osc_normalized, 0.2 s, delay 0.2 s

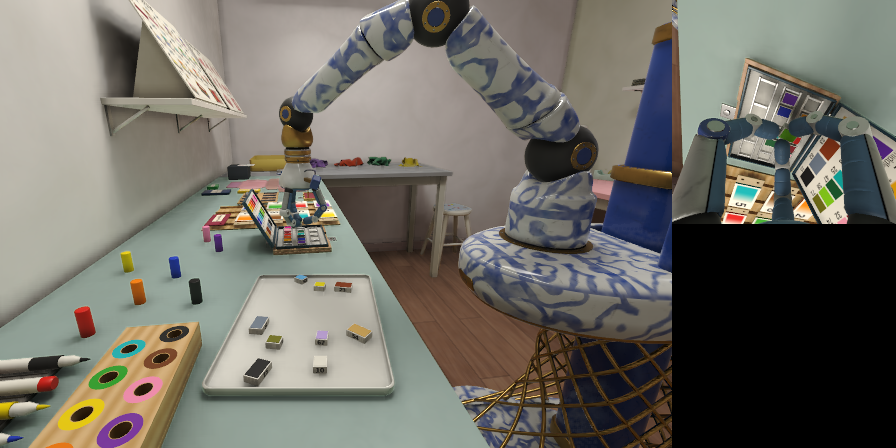R 558 -149 55, 0 0 -100, 100 -5 0, 15, tips 0 -14 131, 15 6 132, -15 6 132. Base. Camera 503 592 277, -4 -96 -29, -100 4 0

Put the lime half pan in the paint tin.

[-0.003, -0.138, -0.055, 0.010, 0.001, 0.059, 1.00, 0.000, 0.000, 0.000, 0.000, 0.000, 0.000, 0.000, 0.000, 0.000, 0.000, 0.000, 0.000]
